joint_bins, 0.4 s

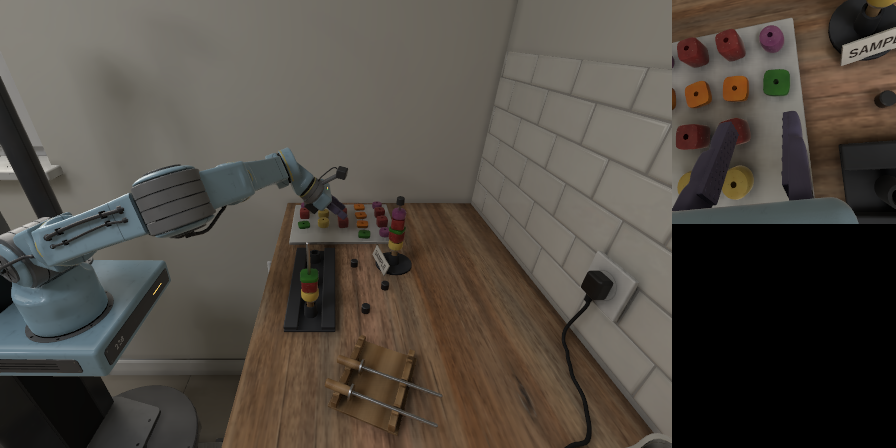R joints 21 65 80 100 86 -78 108, 685 212 88, 74 6 -67, 8 -100 0, 40. Torso joints 496. Camera 669 -560 503, 0 87 -50, 100 0 1

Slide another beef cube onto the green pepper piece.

96 151 125 59 124 143 81 142 129
